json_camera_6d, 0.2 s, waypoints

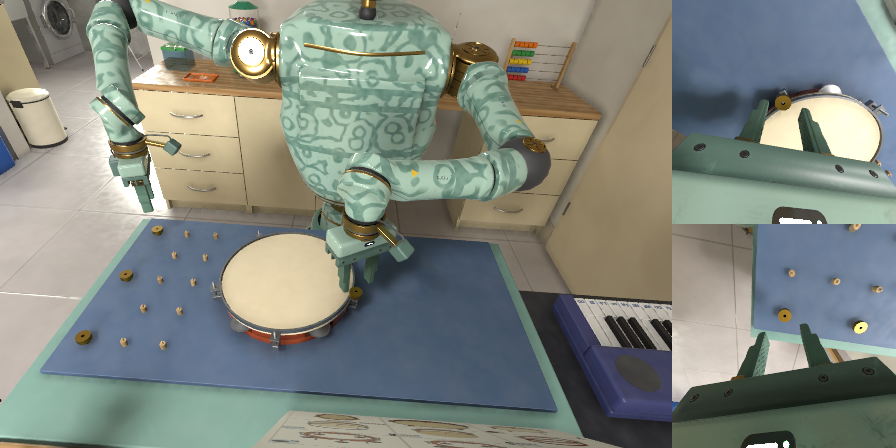R -426 -54 830, -5 78 62, 33 60 -73, 43. L 38 102 671, -4 79 62, -89 25 -39, 42. Base. Camera 603, 5 -78 -62
{"right": {"position": [-0.426, -0.054, 0.830], "rotation": [0.943, -0.173, 0.286, 0.331, 0.599, -0.729], "gripper": 0.043}, "left": {"position": [0.038, 0.102, 0.671], "rotation": [0.462, 0.562, -0.686, -0.886, 0.255, -0.387], "gripper": 0.042}, "base": [0.000, 0.000, 0.000]}

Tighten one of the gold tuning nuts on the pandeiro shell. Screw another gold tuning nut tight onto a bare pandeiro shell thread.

{"right": {"position": [-0.425, -0.053, 0.830], "rotation": [0.947, -0.165, 0.277, 0.319, 0.600, -0.734], "gripper": 0.043}, "left": {"position": [0.039, 0.102, 0.671], "rotation": [0.454, 0.565, -0.689, -0.890, 0.249, -0.383], "gripper": 0.042}, "base": [0.000, 0.000, 0.000]}
